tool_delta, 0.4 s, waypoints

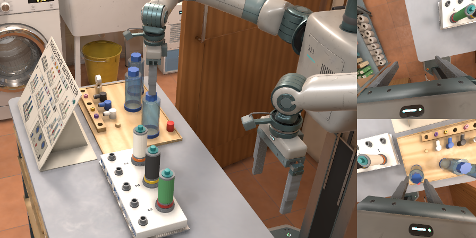R -35 906 1501, 0 100 0, -6 0 100, 51. L 265 803 902, 0 100 0, -34 0 94, 128. Base. Camera 1110, 3 57 82, 100 -6 0

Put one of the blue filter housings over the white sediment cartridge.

R501499531500501503500 L500500500500500500500 B500500500
